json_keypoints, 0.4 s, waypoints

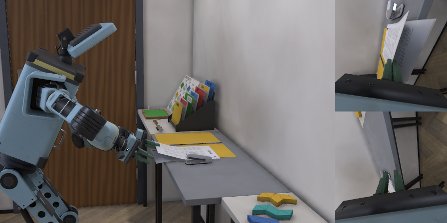R 455 -270 77, 86 1 -51, -51 1 -86, 16. L 534 6 47, 95 1 -31, -31 1 -95, 2. Base. Camera 246 -1896 641, 17 96 -21, 98 -17 1
{"right": {"points": [351.5, -270.7, 138.1, 463.7, -269.9, 91.8, 445.4, -269.6, 61.2]}, "left": {"points": [420.1, 5.1, 84.5, 530.8, 6.1, 37.1, 537.6, 6.0, 57.7]}, "base": [0.0, 0.0, 0.000]}

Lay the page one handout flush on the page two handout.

{"right": {"points": [351.6, -270.7, 138.1, 463.8, -269.9, 91.8, 445.5, -269.6, 61.2]}, "left": {"points": [402.5, 5.1, 44.9, 517.3, 5.0, 8.0, 522.2, 4.9, 30.8]}}
